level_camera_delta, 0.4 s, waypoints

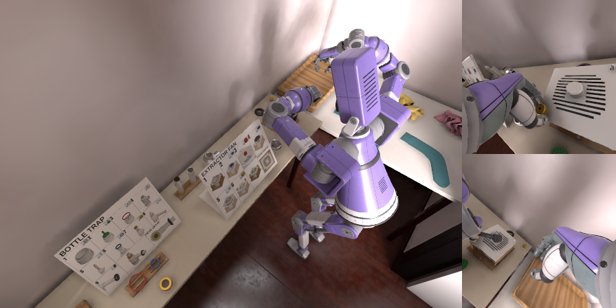R 457 913 1159, 0 100 0, -86 0 51, 27, tips 15 26 124, 24 68 125, 6 67 125, -10 40 66. L 278 1124 1003, 0 100 1, 100 0 8, 28, tips 15 -25 124, 23 -68 125, 6 -68 125, -10 -40 65. Base. Camera 2097, -2 82 57, 100 2 0

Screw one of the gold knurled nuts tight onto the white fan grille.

R500501500500500501501t500500500r500500500 L500501499499469500499t500500500i500500500m500500500r500500500 B500500500
